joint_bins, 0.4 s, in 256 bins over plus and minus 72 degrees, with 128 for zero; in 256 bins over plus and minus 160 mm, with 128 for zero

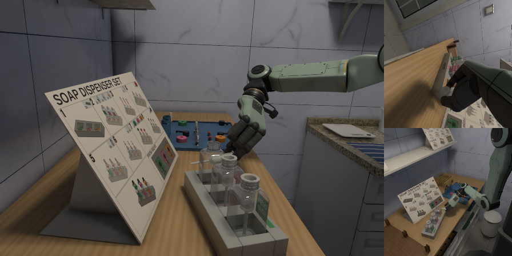R joints 13 -3 85 54 -93 -148, 450 106 76, 46 38 -80, -51 85 11, 8, tips 20 37 148, 21 76 150, 8 52 82, -13 49 73. Torso joints 834. Base. Camera 295 766 341, 36 -89 -28, -92 -39 4

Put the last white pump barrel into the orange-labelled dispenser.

131 132 131 136 119 161 0 128 130 128 128 127 128 128 129 126 128 129 127 128 128 128 128
